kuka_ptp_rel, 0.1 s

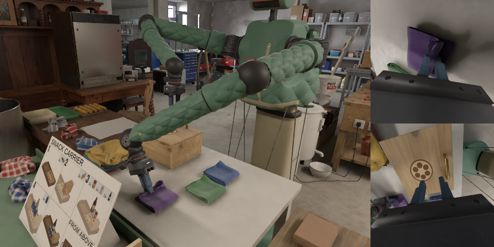R joints 111 46 -124 129 -90 67 -20, 590 -171 253, 0 0 -100, -99 -15 0, 34. L joints 87 10 -123 62 90 -82 64, 909 87 36, -7 45 -89, 14 -88 -46, 14. Torso joints 786. Camera 1326 797 616, -60 -72 -35, -77 64 2

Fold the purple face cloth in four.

R: PTP_REL {A1 0.01, A2 0.05, A3 -0.01, A4 0.00, A5 0.01, A6 -0.01, A7 -0.05}
L: PTP_REL {A1 0.06, A2 0.03, A3 -0.03, A4 0.01, A5 0.20, A6 0.23, A7 -0.13}
L: GRIP(29.8)
